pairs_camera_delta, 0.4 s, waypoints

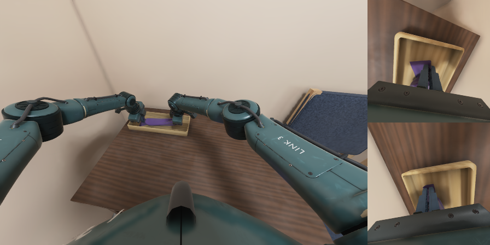R -22 -5 732, 5 42 91, -14 90 -41, 4. L -249 -16 750, 6 43 90, 13 -90 42, 5. Base. Camera 1329, 0 -73 -69

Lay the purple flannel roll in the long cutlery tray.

R: position x=+0 y=+0 z=+0 rotation rx=+0.0 ry=+0.2 rz=-0.2 grip=+14 | L: position x=+0 y=+0 z=+0 grip=+14 | base forward=+0 left=+0 turn_left=+0.0
